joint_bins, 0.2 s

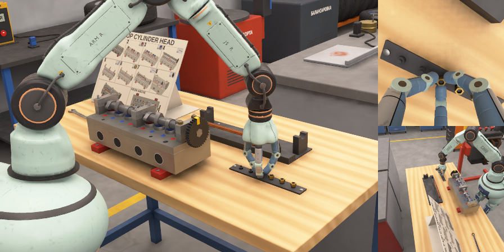R joints 49 39 98 12 37 46, 318 -396 22, 0 0 -100, -23 -97 0, 11, tips 0 -13 147, 12 7 147, -12 7 147. Torso joints 244. Base. Camera -793 -885 655, 78 50 -38, 51 -86 -6

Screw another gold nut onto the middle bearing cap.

128 128 128 128 128 128 0 128 131 126 124 126 126 132 125 126 128 128 128 128
